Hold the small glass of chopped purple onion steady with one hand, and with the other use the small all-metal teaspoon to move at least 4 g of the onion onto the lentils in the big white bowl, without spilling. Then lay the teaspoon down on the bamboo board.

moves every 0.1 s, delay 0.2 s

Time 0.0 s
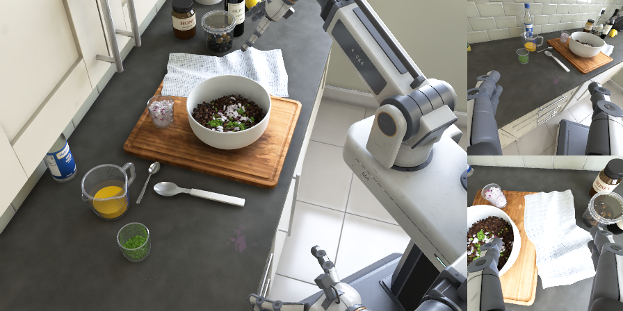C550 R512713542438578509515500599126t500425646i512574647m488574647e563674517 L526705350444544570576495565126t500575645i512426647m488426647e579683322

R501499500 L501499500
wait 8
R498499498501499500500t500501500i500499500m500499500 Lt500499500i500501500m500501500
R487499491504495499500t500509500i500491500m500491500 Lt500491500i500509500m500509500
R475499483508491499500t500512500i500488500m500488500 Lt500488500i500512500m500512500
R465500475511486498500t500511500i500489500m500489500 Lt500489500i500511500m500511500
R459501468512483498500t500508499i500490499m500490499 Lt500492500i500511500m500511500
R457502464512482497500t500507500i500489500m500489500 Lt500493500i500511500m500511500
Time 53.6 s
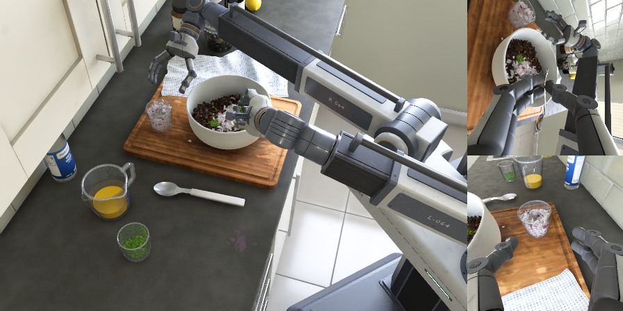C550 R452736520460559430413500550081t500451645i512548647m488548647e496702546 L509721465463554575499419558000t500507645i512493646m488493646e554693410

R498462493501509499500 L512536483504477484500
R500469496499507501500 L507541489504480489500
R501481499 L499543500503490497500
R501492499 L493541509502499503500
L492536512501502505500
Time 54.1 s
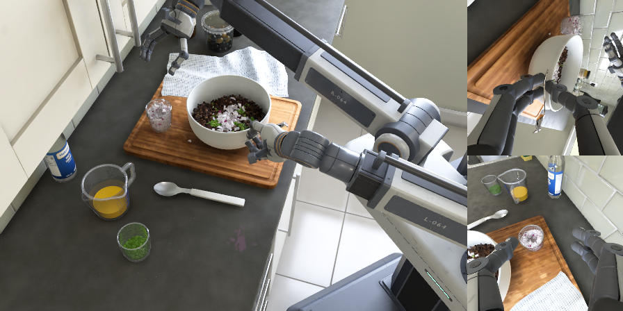C550 R451719517451562438422500562081t500451645i512548647m488548647e500686539 L513739458452560564462420546000t500507645i512493646m488493646e565707409

L494530509
L497522505
L498515503
L499507501500500501500
L500502500
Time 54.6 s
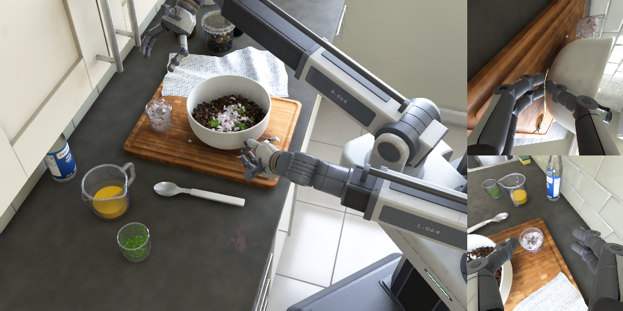C550 R450718517451562438422500562081t500451645i512548647m488548647e500686539 L510755463451557566466418546000t500507645i512493646m488493646e562720412

L501499499500500500500
hold
hold
hold
hold
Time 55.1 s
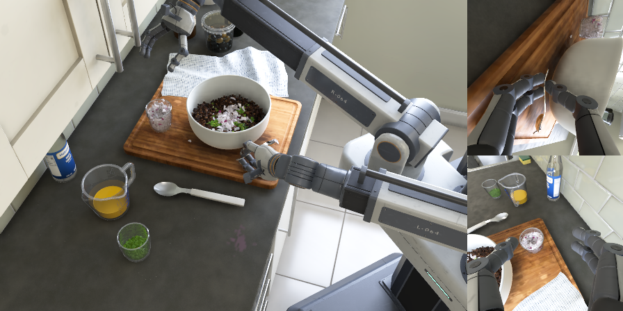C550 R450718517451562438421500562081t500451645i512548647m488548647e500686539 L509757463451557566467418546000t500507645i512493646m488493646e562721412

hold
hold
R501498498 L501500500499500502500
L501500500497500503500t500491496i500507497m500508497
Lt500497499i500502499m500503499
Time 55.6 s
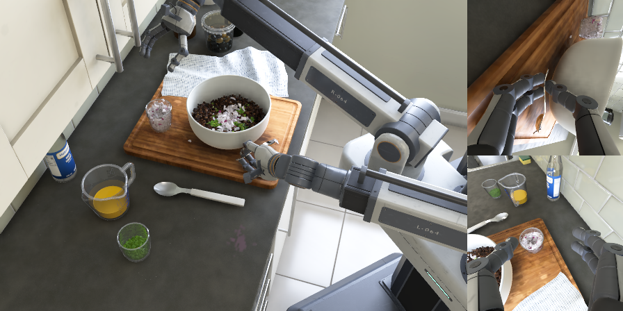C550 R450718517451562438422500562081t500451645i512548647m488548647e500686539 L509757463450557566467418546000t500507645i512493646m488493646e563721413

Lt500501500i500499500m500499500
Lt500502500i500498500m500498500
Lt500503500i500497500m500497500
Lt500504500i500496500m500496500
Lt500509500i500492500m500492500
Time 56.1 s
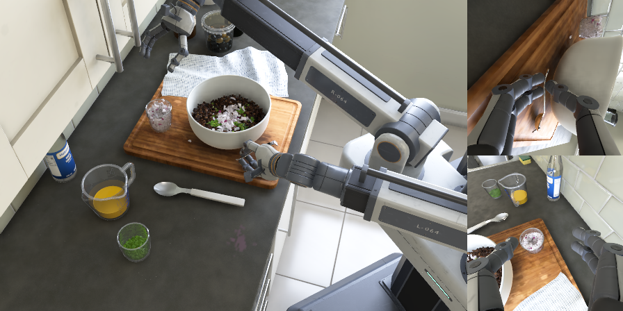C550 R450718517451562438421500562081t500451645i512548647m488548647e500686539 L509757463449557564469418548002t500510645i512491647m488490647e563721413

hold
Lm500493500
Li500495500m500493500
L501500499t500501500m500493500
L501499499i500495501m500492501
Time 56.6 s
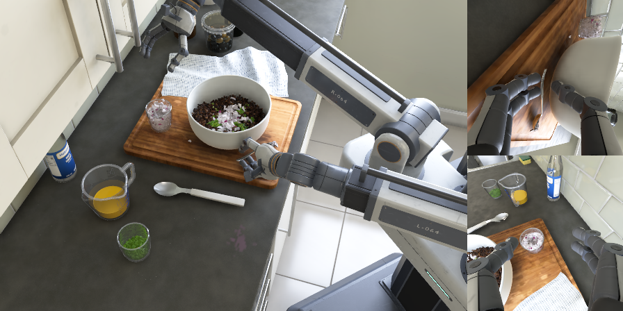C550 R451718517451562438421500562081t500451645i512548647m488548647e500686539 L509757463449557564469418548015t500518645i512485646m488486646e563721413

Li500495501
L502498498i500495501m500492502
L503498496i500496501m500492502
L505498494m500493502
L507497491i500500501
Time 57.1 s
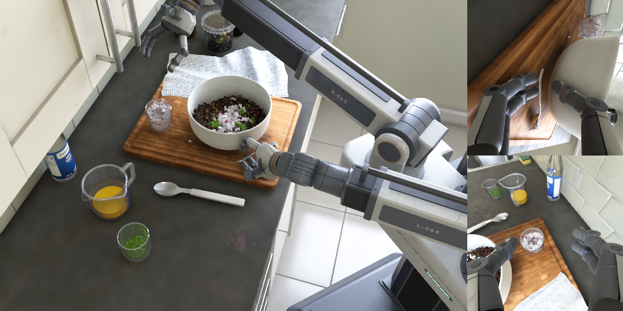C550 R451718517451562438421500562081t500451645i512548647m488548647e500686539 L510756463449557564469418548020t500519645i512481646m488482646e563720413

L509495489i500502500
L510492487m500497501
L511486487497500498500m500502500
L511479487494500495500m500505499
L510470488493500494500
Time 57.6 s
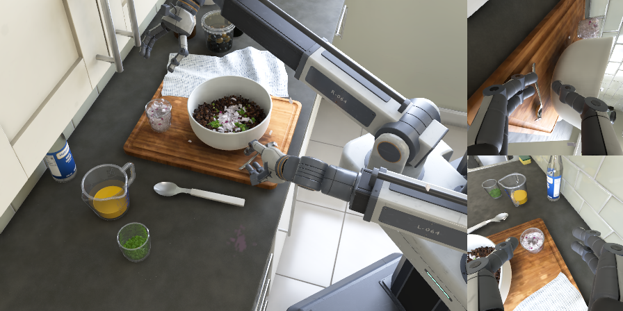C550 R451718517451562438421500562081t500451645i512548647m488548647e500686539 L515752456450560563467420550022t500519645i512481647m488478648e568717408

L510461489494500496500
L509452490
L508449491501501501500
L505453493503501502500
L504462495503500502500
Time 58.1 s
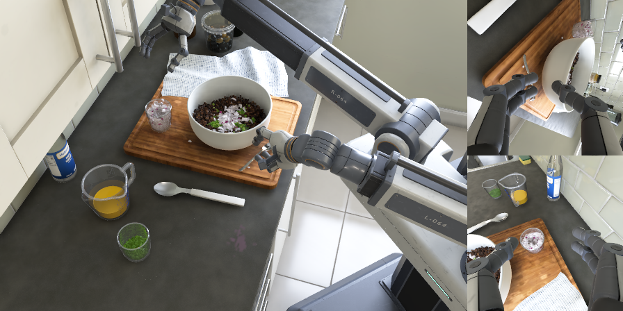C550 R451718517451562438421500562081t500451645i512548647m488548647e500686539 L519732452453566559464425555020t500519645i512482647m488481647e570698406

L502478497
hold
L501498499
hold
hold
hold
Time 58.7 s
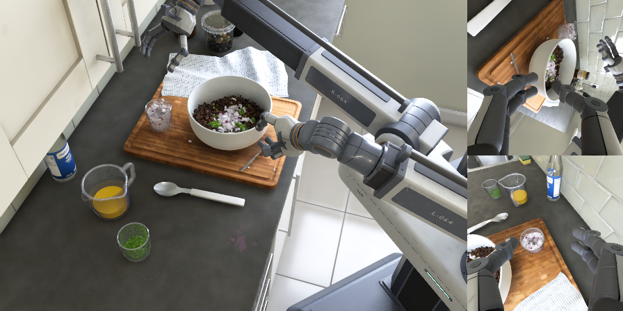C550 R450718517451562438421500562081t500451645i512548647m488548647e500686539 L519722450452563561465423553020t500519645i512482647m488481647e571691404

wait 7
L498499494500499500500t500504500i500497500m500497500
L495499488500497500500t500512500i500489500m500489500
L493499484500497500500t500520500i500480500m500481500
L493499483500497501500t500525500i500475500m500475500
L493499484500497501500t500521500i500478500m500478500
L493499484500496500500
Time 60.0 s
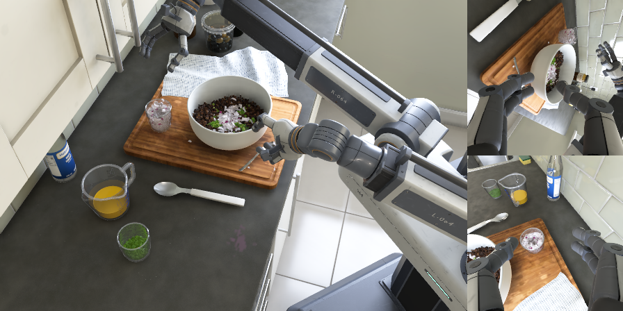C550 R450718517451562438421500562081t500451645i512548647m488548647e500686539 L516722445449563559463423552054t500537646i512465647m488465647e570691401

L493499484500496500500
L494498485500496500500
L494498485500497500500
L494499486500497500500
L496499490
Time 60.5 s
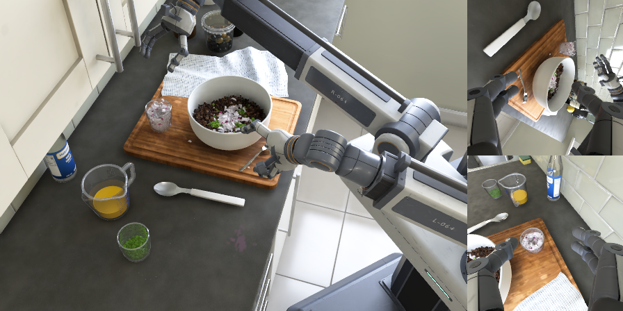C550 R450718517451562438421500562081t500451645i512548647m488548647e500686539 L512722437446563555460423549081t500550646i512451647m488451647e568691397

hold
hold
hold
hold
hold
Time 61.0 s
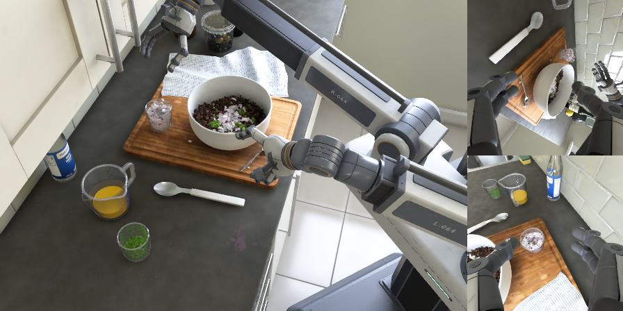C550 R450718517451562438421500562081t500451645i512548647m488548647e500686539 L511722435445563554459423549081t500550646i512451647m488451647e567691395

hold
hold
hold
hold
L501499499
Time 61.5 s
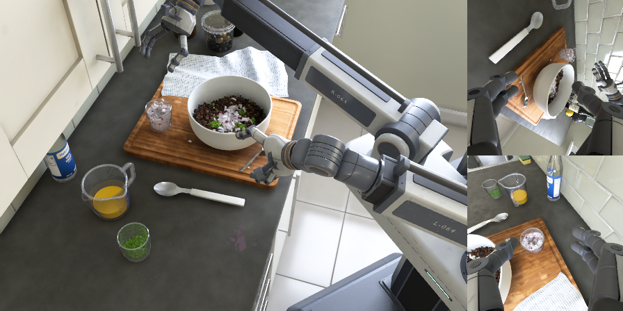C550 R450718517451562438421500562081t500451645i512548647m488548647e500686539 L511722435445563554459423549081t500550646i512451647m488451647e567691395

done
